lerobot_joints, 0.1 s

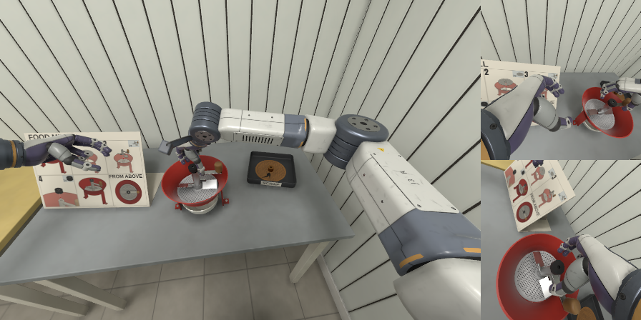R joints 89 14 -86 92 64 -66 44, 563 96 999, 0 0 -100, 78 62 0, 71, tips 10 -1 123, 24 85 125, 7 85 125, -10 40 66, -21 40 59. L joints 44 82 -35 104 110 -49 34, 539 330 1075, 4 -73 -68, -100 -8 3, 55, tips 15 -12 124, 23 -82 125, 6 -82 126, -10 -40 66, -21 -39 60. Torso joints 677. Base. Camera 132 -10 1396, 74 -9 -67, -13 -99 0
{"right_j1.pos": 89.0, "right_j2.pos": 14.2, "right_j3.pos": -86.1, "right_j4.pos": 92.2, "right_j5.pos": 64.1, "right_j6.pos": -65.7, "right_j7.pos": 44.2, "right_grip.pos": 74, "right_thumb_x.pos": 9.8, "right_thumb_y.pos": -0.9, "right_thumb_z.pos": 123.3, "right_index_x.pos": 24.0, "right_index_y.pos": 85.1, "right_index_z.pos": 125.5, "right_middle_x.pos": 6.7, "right_middle_y.pos": 84.9, "right_middle_z.pos": 125.4, "right_ring_x.pos": -9.8, "right_ring_y.pos": 39.9, "right_ring_z.pos": 66.1, "right_little_x.pos": -21.0, "right_little_y.pos": 39.6, "right_little_z.pos": 59.3, "left_j1.pos": 44.2, "left_j2.pos": 81.6, "left_j3.pos": -35.5, "left_j4.pos": 104.3, "left_j5.pos": 109.5, "left_j6.pos": -48.9, "left_j7.pos": 34.1, "left_grip.pos": 57, "left_thumb_x.pos": 15.3, "left_thumb_y.pos": -11.9, "left_thumb_z.pos": 124.4, "left_index_x.pos": 23.5, "left_index_y.pos": -82.0, "left_index_z.pos": 125.2, "left_middle_x.pos": 6.2, "left_middle_y.pos": -81.9, "left_middle_z.pos": 125.5, "left_ring_x.pos": -9.9, "left_ring_y.pos": -40.1, "left_ring_z.pos": 66.0, "left_little_x.pos": -21.4, "left_little_y.pos": -39.0, "left_little_z.pos": 59.8, "t1.pos": 677.1, "forward.pos": 0.0, "left.pos": 0.0, "turn_left.pos": 0.0}

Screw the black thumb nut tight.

{"right_j1.pos": 88.9, "right_j2.pos": 14.6, "right_j3.pos": -86.1, "right_j4.pos": 93.1, "right_j5.pos": 63.9, "right_j6.pos": -66.0, "right_j7.pos": 44.7, "right_grip.pos": 68, "right_thumb_x.pos": 14.8, "right_thumb_y.pos": 6.3, "right_thumb_z.pos": 124.3, "right_index_x.pos": 24.0, "right_index_y.pos": 85.6, "right_index_z.pos": 125.4, "right_middle_x.pos": 6.7, "right_middle_y.pos": 84.9, "right_middle_z.pos": 125.4, "right_ring_x.pos": -9.9, "right_ring_y.pos": 40.0, "right_ring_z.pos": 65.9, "right_little_x.pos": -20.8, "right_little_y.pos": 39.6, "right_little_z.pos": 59.3, "left_j1.pos": 44.1, "left_j2.pos": 81.6, "left_j3.pos": -35.5, "left_j4.pos": 104.2, "left_j5.pos": 109.6, "left_j6.pos": -48.9, "left_j7.pos": 33.9, "left_grip.pos": 58, "left_thumb_x.pos": 15.2, "left_thumb_y.pos": -12.1, "left_thumb_z.pos": 124.4, "left_index_x.pos": 23.5, "left_index_y.pos": -82.1, "left_index_z.pos": 125.2, "left_middle_x.pos": 6.2, "left_middle_y.pos": -81.9, "left_middle_z.pos": 125.6, "left_ring_x.pos": -9.9, "left_ring_y.pos": -40.1, "left_ring_z.pos": 66.1, "left_little_x.pos": -21.2, "left_little_y.pos": -39.0, "left_little_z.pos": 59.8, "t1.pos": 677.1, "forward.pos": 0.1, "left.pos": 0.1, "turn_left.pos": 0.0}
